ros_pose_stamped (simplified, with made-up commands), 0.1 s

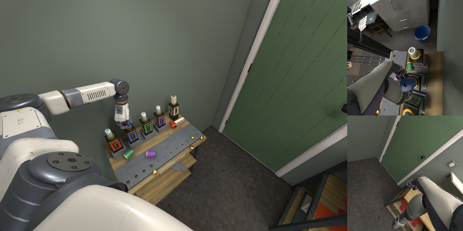R 427 -456 392, 0 0 -100, 100 0 0, 96, tips 15 -12 123, 21 106 124, 4 106 125, -13 107 122, -28 104 102. L 397 549 233, 35 13 -93, 87 32 37, 35, tips 15 -21 124, 25 -71 125, 5 -71 125, -10 -43 56, -22 -42 51. Base. Head 32 44. Camera 120 44 765, 61 38 -69, 53 -85 0
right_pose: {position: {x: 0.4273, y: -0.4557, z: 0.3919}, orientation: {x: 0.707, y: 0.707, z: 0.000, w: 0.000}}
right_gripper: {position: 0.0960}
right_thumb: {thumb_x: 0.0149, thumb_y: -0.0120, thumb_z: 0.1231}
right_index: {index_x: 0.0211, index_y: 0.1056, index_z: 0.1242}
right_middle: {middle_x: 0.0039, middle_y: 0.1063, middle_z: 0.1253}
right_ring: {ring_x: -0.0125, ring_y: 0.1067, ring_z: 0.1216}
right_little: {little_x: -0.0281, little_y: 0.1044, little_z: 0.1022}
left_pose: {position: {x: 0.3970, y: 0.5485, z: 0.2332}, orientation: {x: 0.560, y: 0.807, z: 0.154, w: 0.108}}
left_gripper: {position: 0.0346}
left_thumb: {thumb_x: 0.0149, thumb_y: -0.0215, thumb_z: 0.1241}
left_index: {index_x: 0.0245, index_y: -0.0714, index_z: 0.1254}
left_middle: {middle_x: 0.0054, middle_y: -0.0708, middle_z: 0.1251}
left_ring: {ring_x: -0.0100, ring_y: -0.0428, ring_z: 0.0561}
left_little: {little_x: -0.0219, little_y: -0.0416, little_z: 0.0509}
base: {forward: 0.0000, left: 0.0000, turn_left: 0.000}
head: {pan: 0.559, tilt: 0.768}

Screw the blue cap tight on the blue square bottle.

right_pose: {position: {x: 0.4272, y: -0.4559, z: 0.3917}, orientation: {x: 0.707, y: 0.707, z: 0.000, w: 0.000}}
left_pose: {position: {x: 0.3977, y: 0.5487, z: 0.2332}, orientation: {x: 0.641, y: 0.743, z: 0.146, w: 0.125}}
left_gripper: {position: 0.0197}
left_thumb: {thumb_x: 0.0170, thumb_y: -0.0500, thumb_z: 0.1152}
left_index: {index_x: 0.0225, index_y: -0.0563, index_z: 0.1213}
left_middle: {middle_x: 0.0053, middle_y: -0.0560, middle_z: 0.1193}
left_ring: {ring_x: -0.0101, ring_y: -0.0431, ring_z: 0.0561}
left_little: {little_x: -0.0212, little_y: -0.0407, little_z: 0.0516}
base: {forward: 0.0000, left: 0.0001, turn_left: 0.000}
